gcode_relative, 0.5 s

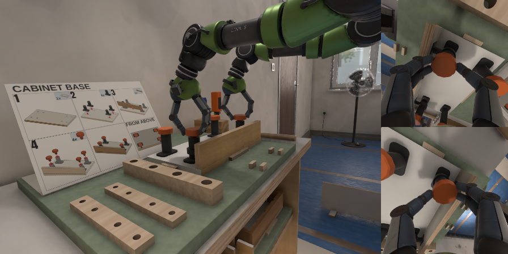R 669 -139 960, -13 -8 -99, -83 -54 15, 42, tips 0 -30 145, 12 29 146, -12 29 146. L 668 151 959, -15 -4 -99, 94 31 -15, 41, tips 0 29 145, 12 -29 146, -12 -30 147. Base. Camera 287 613 1077, 63 -75 -18, -77 -64 -6

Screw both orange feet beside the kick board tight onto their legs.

T1 G91 G1 X0.1 Y-0.1 Z-0.5 A0.2 B-0.3 C-6.1 S26.8
T2 G91 G1 X0.0 Y0.0 Z0.0 A-0.2 B-0.1 C-6.1 S26.6
